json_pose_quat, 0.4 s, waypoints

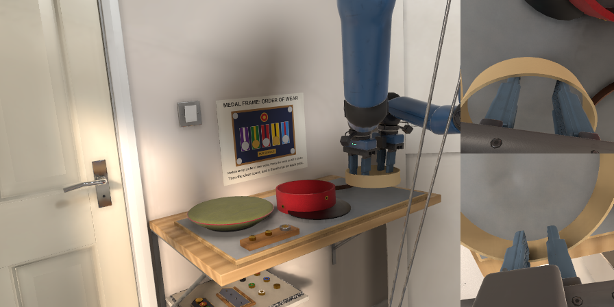R 435 -308 96, 9 3 -100, 100 -1 9, 24. L 437 -176 98, 9 -3 -100, 100 -1 9, 38. Base. Camera -357 777 383, 85 -50 -15, -52 -85 -9
{"right": {"position": [0.435, -0.308, 0.096], "rotation": [0.020, 0.710, 0.702, 0.043], "gripper": 0.024}, "left": {"position": [0.437, -0.176, 0.098], "rotation": [0.042, 0.710, 0.703, 0.021], "gripper": 0.038}, "base": [0.000, 0.000, 0.000]}

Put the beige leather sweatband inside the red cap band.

{"right": {"position": [0.466, -0.221, 0.131], "rotation": [0.021, 0.710, 0.703, 0.041]}, "left": {"position": [0.466, -0.085, 0.131], "rotation": [0.039, 0.711, 0.702, 0.022]}}
